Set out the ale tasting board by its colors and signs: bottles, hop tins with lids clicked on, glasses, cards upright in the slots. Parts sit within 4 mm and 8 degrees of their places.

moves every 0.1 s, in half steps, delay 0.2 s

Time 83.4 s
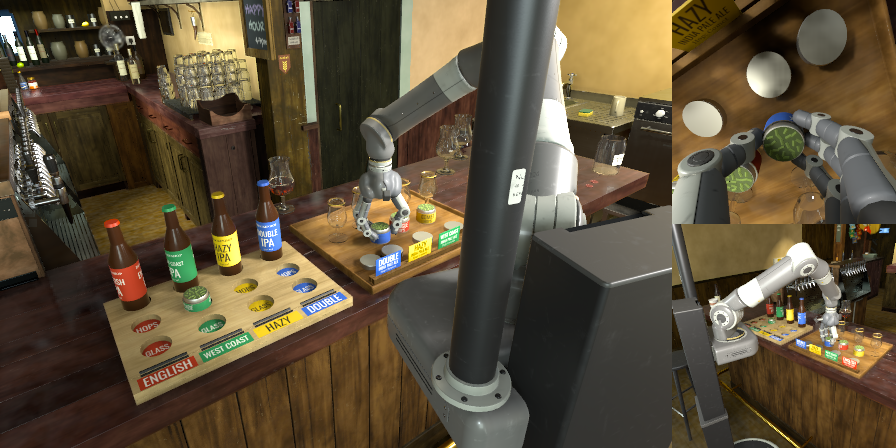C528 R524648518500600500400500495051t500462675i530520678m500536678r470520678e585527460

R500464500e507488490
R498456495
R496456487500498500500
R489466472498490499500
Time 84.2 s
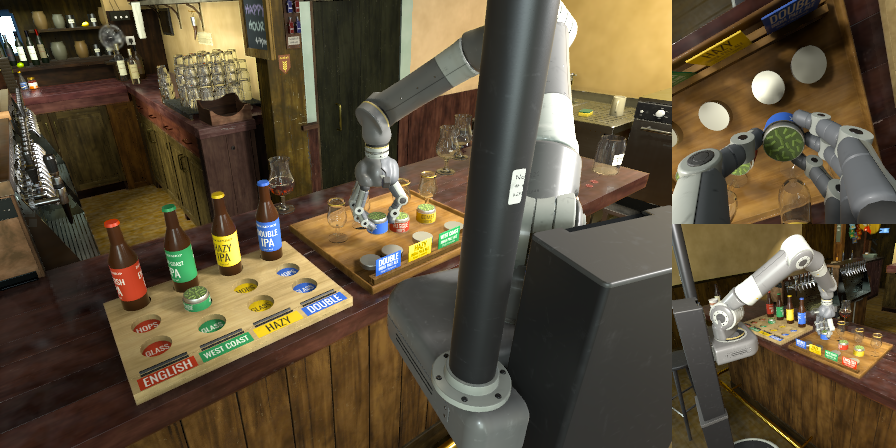C528 R520637511500600500401500485050t500462675i530520678m500536678r470520678e586520455

R415502441500472500500e462504512
R411502446497470501500
R410502452497468501500
R408502451500468500500
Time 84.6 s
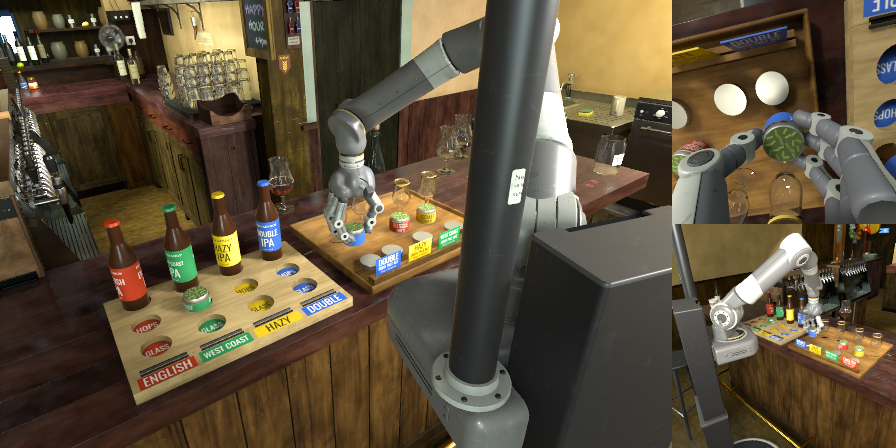C528 R503638497500600500408500462050t500462675i530520678m500536678r470520678e579519456

R408504451500468500500
R408504451499468502500e442520513
R412502453499470502500e443520511
R417502456502470501500e442518509
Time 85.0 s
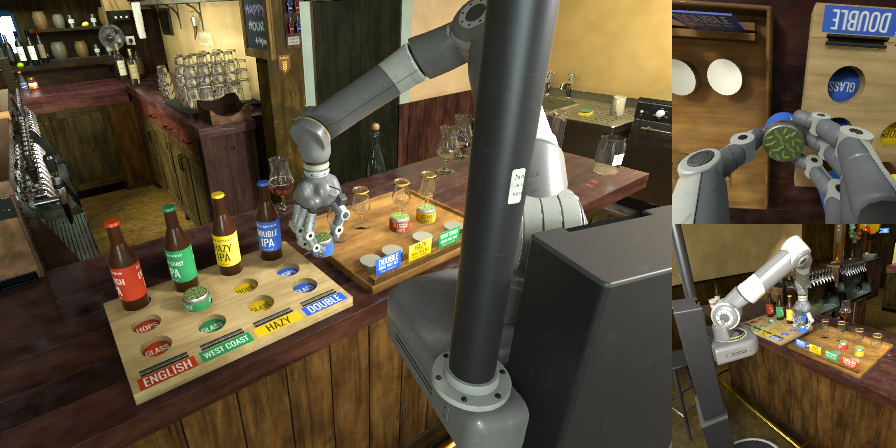C528 R482639486501600500420500440050t500462675i530520678m500536678r470520678e566521459

R428504461502474501500
R453512474499484502500
R479520487499492502500
R495514497
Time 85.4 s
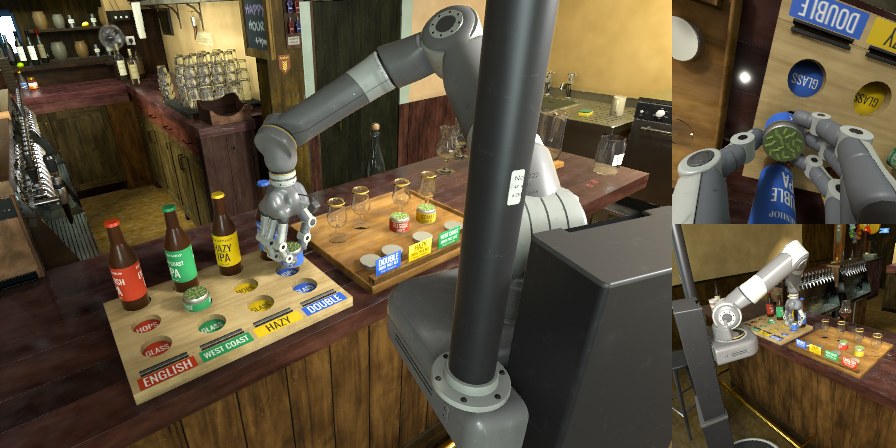C528 R465640477500600500434500425050t500462675i530520678m500536678r470520678e553525461

hold
hold
hold
hold
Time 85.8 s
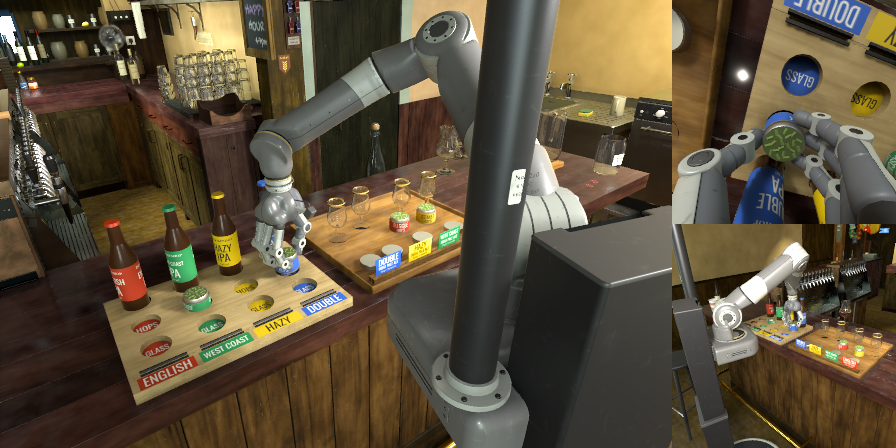C528 R463642476500600500436500423050t500462675i530520678m500536678r470520678e550527462

R500502500
R500504500
R500510500499500502500
R500516500
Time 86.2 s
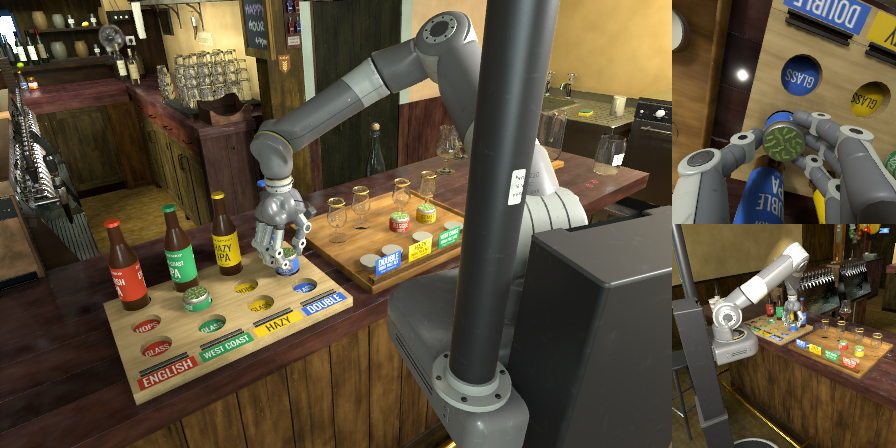C528 R463643476500600500436500423050t500462675i530520678m500536678r470520678e550527462

R502520501
R502518501
R500510500
hold
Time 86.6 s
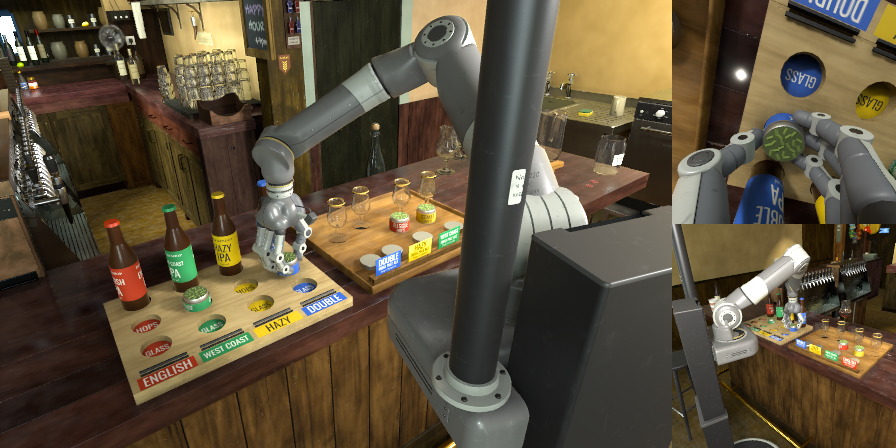C528 R463646476499600499436499423050t500462675i530520678m500536678r470520678e550529463

hold
Rt500520495i500490497m500489498r500489497
R500498500t500507499i500496499m500496499r500496499
Rt500499500i500501500m500501500r500501500
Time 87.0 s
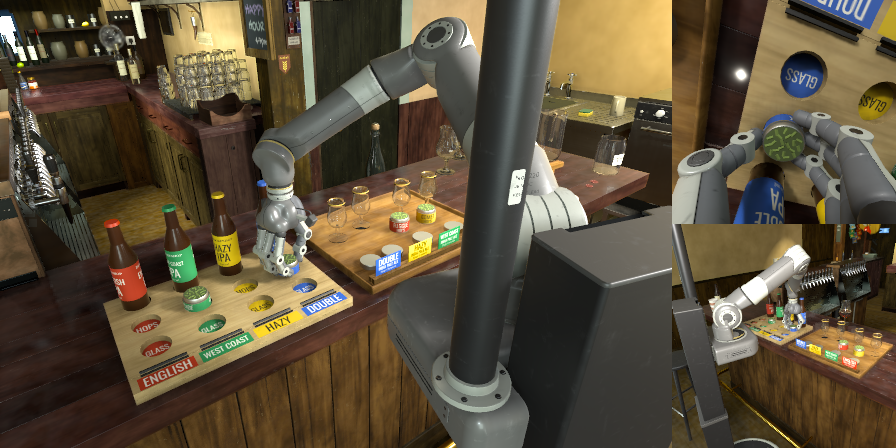C528 R463647476499600500436499423051t500462675i530520678m500536678r470520678e549530463

Rt500498500i500502500m500502500r500502500
Rt500497500i500503500m500503500r500503500
Rt500496500i500504500m500504500r500504500
Rt500488500i500520500m500512500r500521500
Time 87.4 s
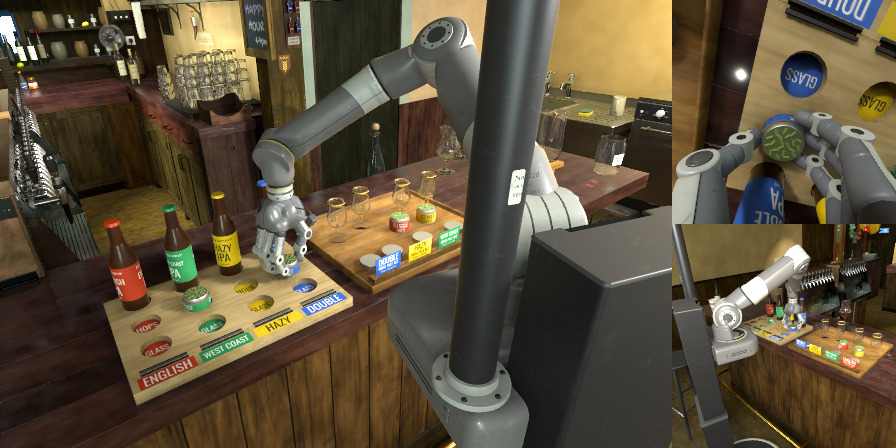C528 R463647476499600500436499423055t500459676i530522678m500538678r470522678e549530463

R500496500t500491500i500522499m500510500r500525499
R502478501t500496500i500521499m500506500r500521499
R505460503t500502500i500509500m500499500r500508500
R523454512501502498500i500502500m500496500r500500501
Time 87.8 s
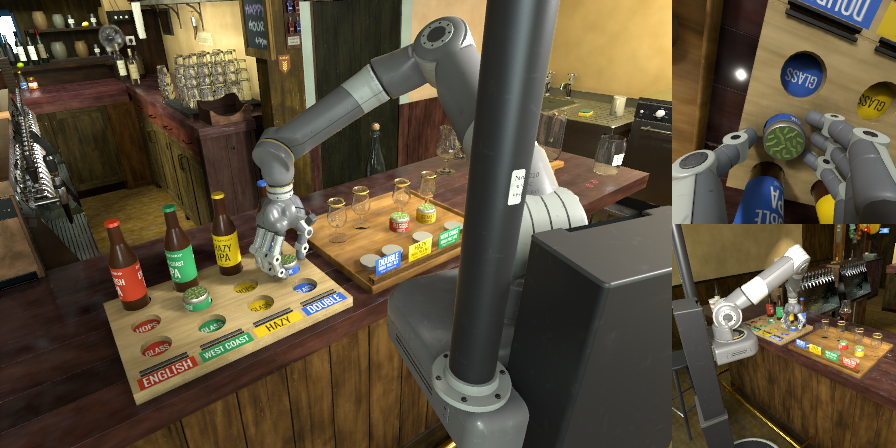C528 R463646476499600499436499423073t500451676i530540678m500548678r470542678e549529463

R545458523499504497500t500502500e543476490
R569474537500508500500m500498500r500498500e562482493
R590490548500510500500e571484493
R599496552498510499500
